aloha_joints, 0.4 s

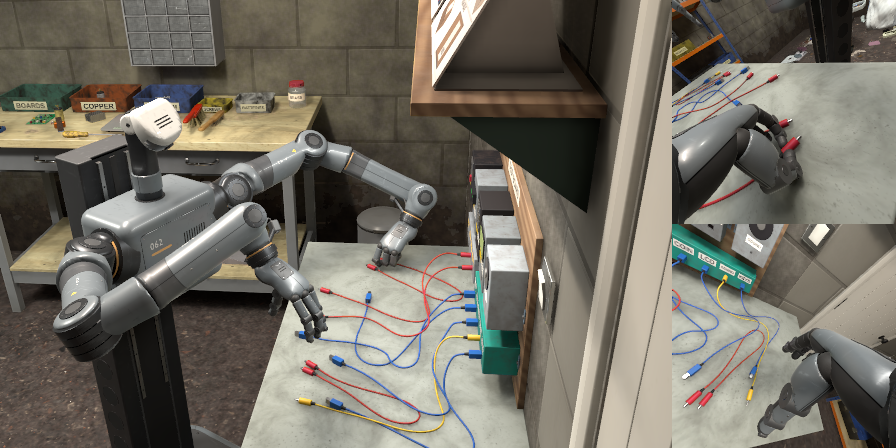R joints 79 58 -48 113 -113 95 -114, 503 -49 201, 0 0 -100, 100 0 0, 96, tips 17 -13 122, 29 106 123, 6 107 125, -18 107 121. L joints 34 100 -69 68 -40 92 58, 360 537 -1, -21 4 -98, 5 100 3, 0, tips 28 -34 107, 25 -56 109, 6 -45 63, -14 -43 57. Torso joints 566. Base. Camera 1256 -959 1002, -52 73 -45, 82 57 -3
[0.594, 1.741, -1.202, 1.180, -0.693, 1.600, 1.006, 0.00, 0.028, -0.034, 0.107, 0.025, -0.056, 0.109, 0.006, -0.045, 0.063, -0.014, -0.043, 0.057, 1.386, 1.017, -0.843, 1.965, -1.975, 1.661, -1.996, 1.00, 0.017, -0.013, 0.122, 0.029, 0.106, 0.123, 0.006, 0.107, 0.125, -0.018, 0.107, 0.121, 0.566, 0.000, 0.000, 0.000]

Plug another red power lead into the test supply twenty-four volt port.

[0.669, 1.809, -1.139, 1.240, -0.815, 1.740, 0.944, 0.00, 0.029, -0.051, 0.098, 0.024, -0.039, 0.097, 0.006, -0.045, 0.063, -0.013, -0.043, 0.057, 1.386, 1.016, -0.845, 1.962, -1.976, 1.661, -1.998, 1.00, 0.017, -0.013, 0.122, 0.029, 0.106, 0.124, 0.006, 0.107, 0.125, -0.018, 0.107, 0.121, 0.566, 0.000, 0.000, 0.000]
